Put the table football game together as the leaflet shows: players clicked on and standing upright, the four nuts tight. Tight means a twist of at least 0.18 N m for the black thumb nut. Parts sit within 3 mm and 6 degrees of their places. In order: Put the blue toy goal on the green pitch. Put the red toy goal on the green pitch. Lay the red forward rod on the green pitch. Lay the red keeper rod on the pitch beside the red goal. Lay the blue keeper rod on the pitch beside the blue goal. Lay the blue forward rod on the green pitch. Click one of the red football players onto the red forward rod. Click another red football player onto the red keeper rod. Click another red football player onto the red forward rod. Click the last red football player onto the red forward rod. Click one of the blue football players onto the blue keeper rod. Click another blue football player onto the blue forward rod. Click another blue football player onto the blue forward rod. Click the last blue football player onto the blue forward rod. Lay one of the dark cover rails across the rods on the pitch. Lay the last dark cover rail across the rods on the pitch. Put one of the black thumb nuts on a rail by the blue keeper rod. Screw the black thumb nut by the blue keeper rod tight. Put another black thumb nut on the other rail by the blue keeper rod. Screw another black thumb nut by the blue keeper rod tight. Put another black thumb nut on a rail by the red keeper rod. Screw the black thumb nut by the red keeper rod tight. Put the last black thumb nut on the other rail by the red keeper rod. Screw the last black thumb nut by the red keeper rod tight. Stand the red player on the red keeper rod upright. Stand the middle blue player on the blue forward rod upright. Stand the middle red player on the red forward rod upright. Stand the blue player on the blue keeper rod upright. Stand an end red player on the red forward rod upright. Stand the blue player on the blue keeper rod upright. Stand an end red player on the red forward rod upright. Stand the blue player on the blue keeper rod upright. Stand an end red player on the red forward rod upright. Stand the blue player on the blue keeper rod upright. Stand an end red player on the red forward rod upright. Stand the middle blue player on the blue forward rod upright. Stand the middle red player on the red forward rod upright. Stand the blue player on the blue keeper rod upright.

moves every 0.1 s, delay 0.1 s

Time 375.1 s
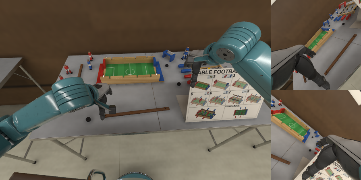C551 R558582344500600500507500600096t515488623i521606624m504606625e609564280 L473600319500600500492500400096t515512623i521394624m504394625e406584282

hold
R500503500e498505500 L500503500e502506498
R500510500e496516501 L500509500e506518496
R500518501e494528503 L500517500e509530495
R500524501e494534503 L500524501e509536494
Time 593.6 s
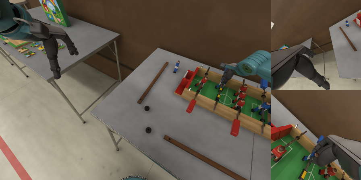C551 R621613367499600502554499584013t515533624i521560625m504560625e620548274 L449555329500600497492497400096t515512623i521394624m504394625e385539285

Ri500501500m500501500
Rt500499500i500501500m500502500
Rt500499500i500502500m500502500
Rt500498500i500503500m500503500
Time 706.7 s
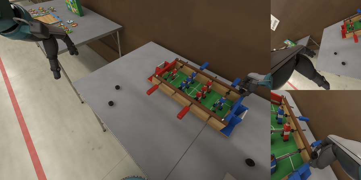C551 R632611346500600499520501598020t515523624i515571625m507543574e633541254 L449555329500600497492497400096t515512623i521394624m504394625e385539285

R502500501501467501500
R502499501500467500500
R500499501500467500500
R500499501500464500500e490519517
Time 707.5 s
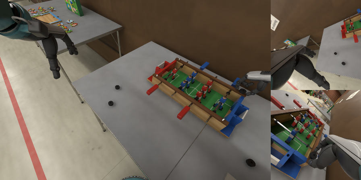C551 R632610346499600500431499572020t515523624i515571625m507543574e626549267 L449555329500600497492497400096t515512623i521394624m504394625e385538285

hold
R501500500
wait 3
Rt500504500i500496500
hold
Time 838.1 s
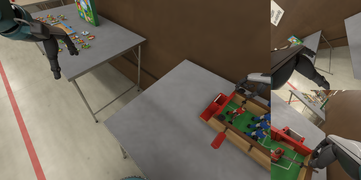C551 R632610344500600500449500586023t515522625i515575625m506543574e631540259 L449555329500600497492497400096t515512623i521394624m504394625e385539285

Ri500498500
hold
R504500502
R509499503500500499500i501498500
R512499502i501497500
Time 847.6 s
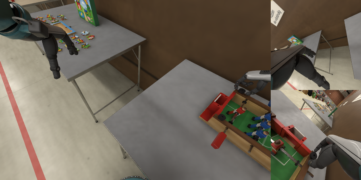C551 R632609346500600500431500572019t515523625i515571625m506543574e626544268 L449555329500600497492497400096t515512623i521394624m504394625e385539285

Rt500506500i500495500
Rt500506500i500494500
Rt500501500
Rt500504499i500496499
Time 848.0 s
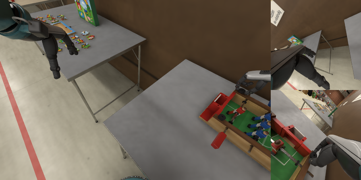C551 R632609346500600500431500572013t515527625i515565626m506543574e626544268 L449555329500600497492497400096t515512623i521394624m504394625e385539285

Rt501516495i502486495m500500498
Rt502526491i504477491m500500497
R501500500500507500500t503530488i505473489m500500497
R501500501500521500500m500500497e512489479
R501500501500533500500m500500497
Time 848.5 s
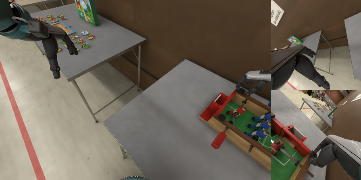C551 R632610346500600499436501577009t515530624i515564625m506544571e628542264 L449555329500600497492497400096t515512623i521394624m504394625e385538285

R501500500501538500500t503528489m500500497
R501500500501537500500m500500497e510482482
R501499500501533501500
R500500500500530501500t502528489m500500497
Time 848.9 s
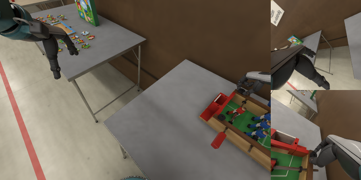C551 R632610347501600500483501599009t516530624i515564625m507544567e633535257 L449555329500600497492497400096t515512623i521394624m504394625e385539285

R500500500500529501500
R500500500500530500500m500500497e500500500
R501500500500532500500e500508500
R501500500500535500500
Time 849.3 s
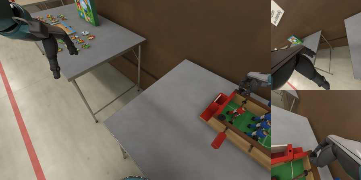C551 R632610346500600500526500597009t515530624i515564625m507544564e633534256 L449555329500600497492497400096t515512623i521394624m504394625e385539285

R501500500500537500500m500501499
R501499500500538499500
R501499500500539499500
R501500500500539500500
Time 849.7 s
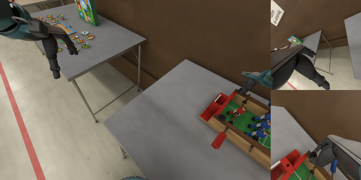C551 R632610346500600500576500564010t516530624i516564625m507545563e629535263 L449555329500600497492497400096t515512623i521394624m504394625e385539285

R501500500500538500500e483500528
R501500500500538500500
R501499500500538499500
R501500499500538500500
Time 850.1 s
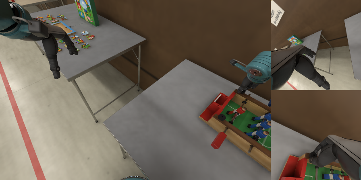C551 R632610346500600500599500514010t516530624i516564625m507545563e622537275 L449555329500600497492497400096t515512623i521394624m504394625e385539285

R501500499500538500500
R501499499499539500500
R501499499499534500500e470507526
R501500499500519500500
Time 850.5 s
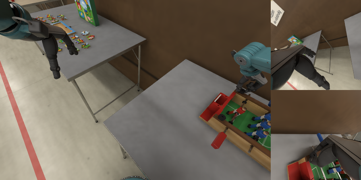C551 R632610346500600500592500461010t516530624i516564625m507545563e610541286 L449555329500600497492497400096t515512623i521394624m504394625e385539285

R501499499500506499500
hold
R501500499500500500500
Rt502526491i504476491
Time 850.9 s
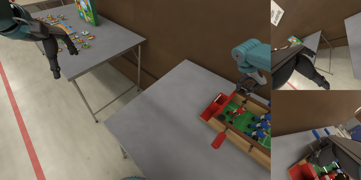C551 R632610346500600500590500456010t516530624i516564625m507545563e608541287 L449555329500600497492497400096t515512623i521394624m504394625e385539285

R501499499500499500500t501512497i502489497
R501499500500498500500t500499500i499500500
R500499501500496500500i499501500
R500500500500495500500t499499500i499502500
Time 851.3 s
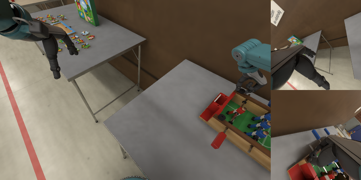C551 R632610346501600500590500457013t516527625i516564625m507545563e609541287 L449555329500600497492497400096t515512623i521394624m504394625e385539285

R500500500500481500500i500502500
R501500501500461500500t499497500i500504500
R501500501500450501500t499495499i500505500m500499505
R500500500500447501500t500496499i500503500m500498507e534488461
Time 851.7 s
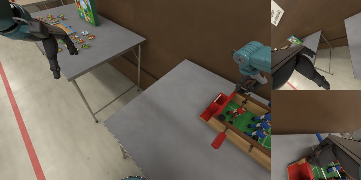C551 R633610347501600500600499494017t516525625i515568625m507545563e619538277 L449555329500600497492497400096t515512623i521394624m504394625e385539285

R499500500500446501500t500498500m500498507
R498500500500446501500m500500506
R499500500501447500500t500501500
R500500501501448500500e515497470
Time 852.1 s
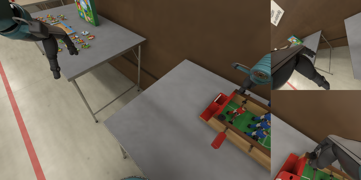C551 R632610347500600499576500566020t515522625i515570625m507543572e630536262 L449555329500600497492497400096t515512623i521394624m504394625e385539285

R500500500500453501500m499501502
R500499501500462501500e505496488
R500499501501468501500m500500501
R500499501501470501500
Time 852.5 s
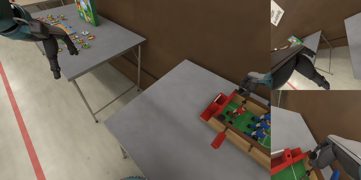C551 R632610347500600499522501597019t516523624i516570625m506544574e633534256 L449555329500600497492497400096t515512623i521394624m504394625e385539285

R501499500501471500500
R501500500500471500500
R500500501500470500500
R499500501500467500500e493522513
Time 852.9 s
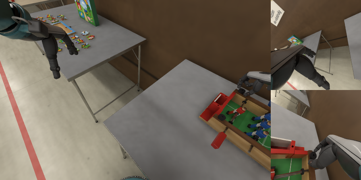C551 R632609347500600499480501598019t516523624i516570625m506543574e632538257 L449555329500600497492497400096t515512623i521394624m504394625e385539285

R499500501500461500500
R499501499500460500500
R498500500501473500500
R499500500
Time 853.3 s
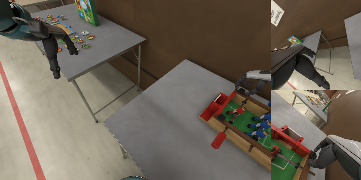C551 R632609347500600500434500575019t516523624i516570625m506543574e626545267 L449555329500600497492497400096t515512623i521394624m504394625e385539285

R501500500500498500500
hold
R500500500
hold
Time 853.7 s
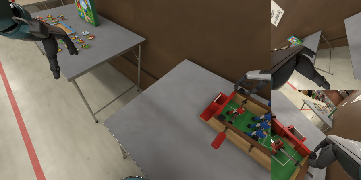C551 R632610347499600500430499572019t516523624i516570625m506543574e625546268 L449555329500600497492497400096t515512623i521394624m504394625e385539285

hold
Rt500504500i500495500
hold
Rt500504500i500495500
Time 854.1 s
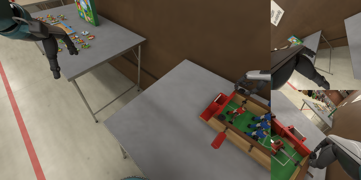C551 R632609347500600500430500572016t516525624i516568626m506543574e625546268 L449555329500600497492497400096t515512623i521394624m504394625e385539285

Rt500501500i500495500
Rt499499500i500495500
Rt500506499i501494498
Rt501517495i502485494m500500497
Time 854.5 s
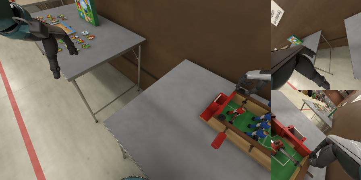C551 R632609347500600500431500572013t516526624i516564626m506543574e626546268 L449555329500600497492497400096t515512623i521394624m504394625e385539285

Rt502527491i504476490
R501500500500508500500t502528490i504474489m500500497
R501500500500521499500m500500497
R501500499499531499500m500500497
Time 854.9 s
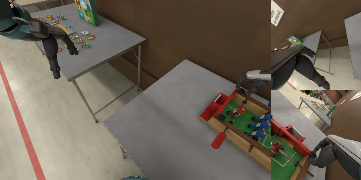C551 R632610347501600500446501584007t510530623i525561625m507544570e628544264 L449555329500600497492497400096t515512623i521394624m504394625e385539285

R500500499500534500500t508526491m500500497
R500500499500534500500t511525491i494475489m500500497
R500499500500534500500t514524491m500500497
R500500500500534500500t515525490i495475488m500500497
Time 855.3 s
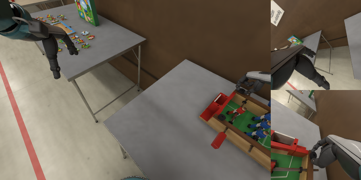C551 R632610347500600499493501600008t511530624i522562625m507544566e633540255 L449555329500600497492497400096t515512623i521394624m504394625e385539285

R500500500501533500500
R500500499500533500500t513526490i499474488m500501498
R500500499500534500500
R500500500500535500500t507526490i502474489m500501498
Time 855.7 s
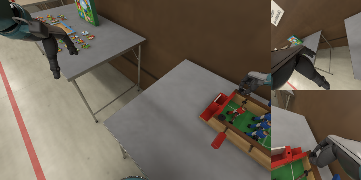C551 R632610346500600499534501594010t519529624i517563625m507544564e633539255 L449555329500600497492497400096t515512623i521394624m504394625e385539285

R499500500500535500500
R499500500500535500500
R499500500500535500500
R499500500500536500500t501526490i503475489e487501525
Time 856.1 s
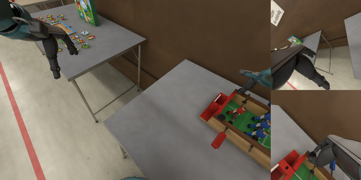C551 R633610346500600500580500560010t521529624i517563625m507545562e630540261 L449555329500600497492497400096t515512623i521394624m504394625e385539285

R499500501499536500500
R499500501499535500500
R499500502500535500500t505527490i496473488
R499500502500535500500t510527489i495474487
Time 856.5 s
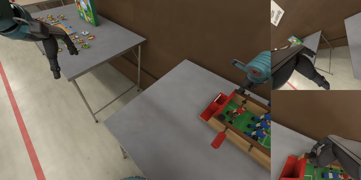C551 R633610346500600500598500520009t513529624i524561625m507545562e624542272 L449555329500600497492497400096t515512623i521394624m504394625e385539285

R500500500499535500500
R500500499499535501500i502476490e474503528
R499500499499535501500i504478491
R499499500499530500500
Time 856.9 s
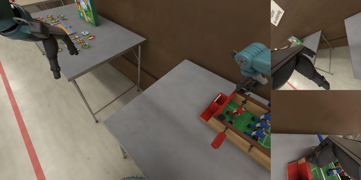C551 R633610346499600500594501465010t519529624i515562625m507545562e613544283 L449555329500600497492497400096t515512623i521394624m504394625e385539285

R499500499499518500500
hold
Rt505527490i504477491
R500500500500500500500
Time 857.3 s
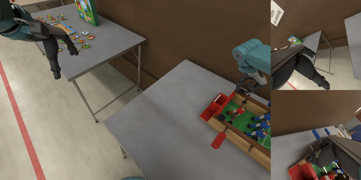C551 R632610346499600500590500456010t518529624i515562625m507545562e609545286 L449555329500600497492497400096t515512623i521394624m504394625e385539285

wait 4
Rt504525491
R500500499500500500500t502513497i502489497
R499499499500498500500t501500500i500501500
R499499500500497500500t500499500
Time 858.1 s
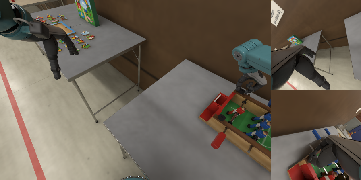C551 R632610346500600500591500458012t518528624i516563625m507545562e609545286 L449555329500600497492497400096t515512623i521394624m504394625e385539285

R499500500500493500500t500499500i499501500
R500500501500476500500t500498500i500501500
R500500501500458500500t500497500i500503500
R500499500501449500500t499496500i501505500m500500502
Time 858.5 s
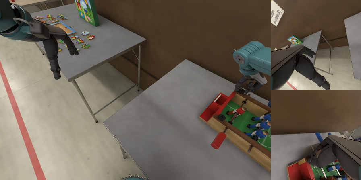C551 R632610347500600500600500500016t518525624i515567625m507545562e617543279 L449555329500600497492497400096t515512623i521394624m504394625e385539285

R500500500500447500500t498497500i500505500m500498507e533490459
R500500500500446500500i500503500m500498508
R499501500500447501500t498500500m500499507
R500500500500447501500m500501505
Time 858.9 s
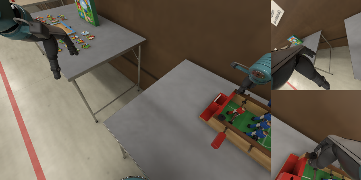C551 R632610347500600499578500563019t516523624i515571625m507543570e629540263 L449555329500600497492497400096t515512623i521394624m504394625e385539285

R500500500500448501500t499500500m500500502e513493473
R500500500501455501500m500500502
R501499501501462501500
R501500501501466501500
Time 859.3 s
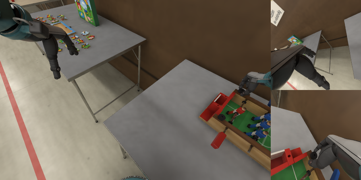C551 R632610346500600499521501598019t515523624i515571625m507543574e633539254 L449555329500600497492497400096t515512623i521394624m504394625e385539285

R501499501501467500500
R501499501500468500500
R500500501500468500500
R500500501500464500500e491518517
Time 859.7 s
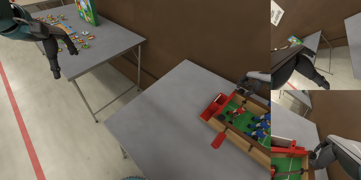C551 R632610347500600499475501597019t515523624i515571625m507543574e632541256 L449555329500600497492497400096t515512623i521394624m504394625e385539285

R500500500500458500500e483524525
R499501499500460500500
R498501499500476500500
R499500500500491500500
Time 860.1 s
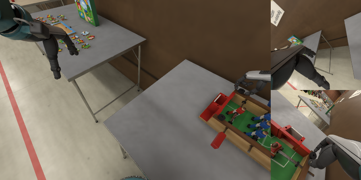C551 R632610347500600500431500572019t515523624i515571625m507543574e626548267 L449555329500600497492497400096t515512623i521394624m504394625e385539285

hold
hold
R500500500
hold
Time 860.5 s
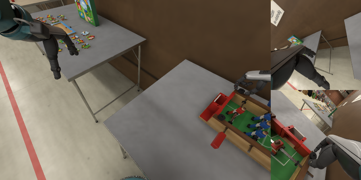C551 R632610347500600500431500572019t515523624i515571625m507543574e625549268 L449555329500600497492497400096t515512623i521394624m504394625e385539285

Rt500501500i500499500
Rt500505500i500495500
hold
Rt500504500i500495500
Rt500499500i500495500
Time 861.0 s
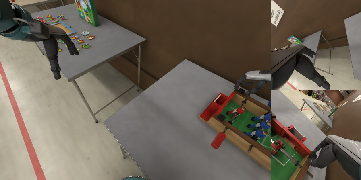C551 R632610347500600500431500572014t516526624i515567625m507543574e625548268 L449555329500600497492497400096t515512623i521394624m504394625e385539285

Ri500495500
Rt500508498i501493498
Rt501519495i502484494m500500498
Rt502523493i503480492m500500497
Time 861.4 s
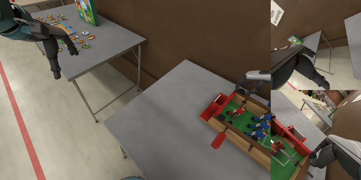C551 R632610347500600500431500572011t515527624i515563625m507543573e625548268 L449555329500600497492497400096t515512623i521394624m504394625e385539285

R501500500500506500500m500500497
R501500500500513500500t503524492i504478491m500500497
R502500500500517500500t504527491i505475490m500500497
R502500500501518499500t505530489i505472488m500500497
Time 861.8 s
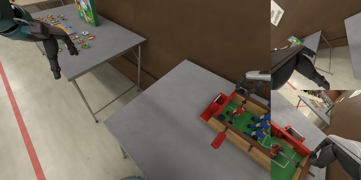C551 R632610347500600499442500581011t513528624i515563625m507543569e628548263 L449555329500600497492497400096t515512623i521394624m504394625e385539285

R503500501501519499500m500500497
R503500501500519500500t506531488m500500497
R504500501500519500500m500500497
R504500501501518500500
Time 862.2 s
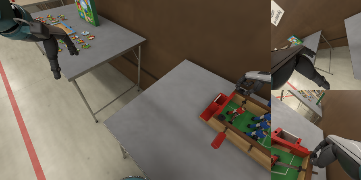C551 R631610347500600499468501595009t511528624i517561625m507543565e632546257 L449555329500600497492497400096t515512623i521394624m504394625e385539285

R504500500501514500500t509530488i503474488m500501498
hold
hold
R505500501
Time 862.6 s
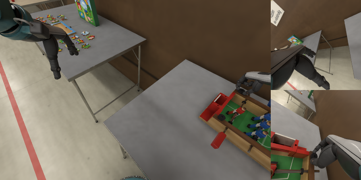C551 R631610347500600500476500597009t511529624i518561625m507544564e632545255 L449555329500600497492497400096t515512623i521394624m504394625e385539285

Rt511529488m500501499
hold
hold
R503500500500506499500t511531487i503473487
R501500500500511499500t511532487i503472487
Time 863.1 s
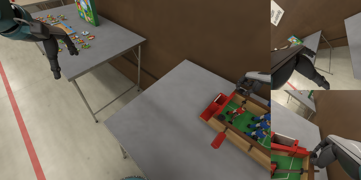C551 R631610347500600500478500598009t514529624i517561625m507545563e633545255 L449555329500600497492497400096t515512623i521394624m504394625e385539285

R502500500500514499500
R504500500500513500500i505473488
R504500500501509500500
hold
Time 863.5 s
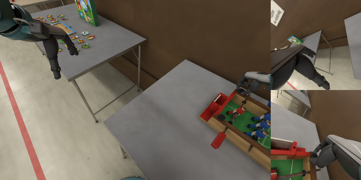C551 R631610347500600500493500600009t515529624i517561625m507545563e633544253 L449555329500600497492497400096t515512623i521394624m504394625e385539285

hold
hold
R502500500499510500500
R502500500499517500500
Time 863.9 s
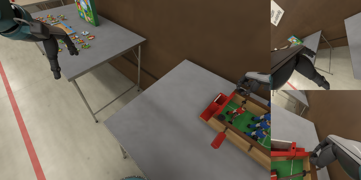C551 R631610347500600500495500600009t515530624i518561625m507545563e633544253 L449555329500600497492497400096t515512623i521394624m504394625e385539285

R502500500500514499500
Rt497521491i504475487
Rt495512495
Ri504477488
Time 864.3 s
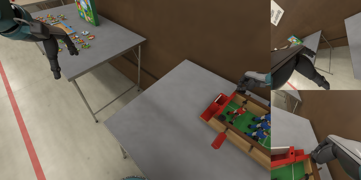C551 R630610348500600501510499600000t523550618i517553623m507545563e633543253 L449555329500600497492497400096t515512623i521394624m504394625e385539284

Rt496513493i505476487
Ri505475487
Rt492488506i499507502m499498512
R501500499500500500500t491490506
hold
